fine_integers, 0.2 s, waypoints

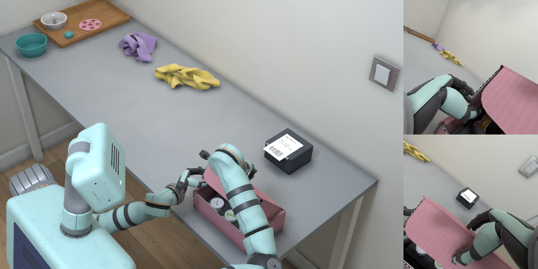R 585 0 926, -3 18 -98, 100 -1 -3, 55, tips 13 1 105, 18 65 105, 3 73 106. L 574 110 864, 86 -46 -23, -47 -88 0, 18, tips 12 -24 104, 18 -54 105, 2 -55 105. Base. Camera -198 -749 2070, 49 57 -67, 76 -66 0
58535,-23,92585,-21282,-21012,-1533,5503,1275,119,10499,1773,6480,10524,341,7284,10557,57398,10961,86379,21799,-5419,17298,1804,1217,-2375,10414,1814,-5423,10476,244,-5455,10516,0,0,0

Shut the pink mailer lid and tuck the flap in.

58589,-7,92397,-21303,-21025,-1527,3750,1263,721,10499,1772,6185,10426,341,6991,10460,57388,11041,86389,21807,-5421,17294,2206,1226,-2237,10412,1813,-5711,10476,292,-5737,10519,6,7,3
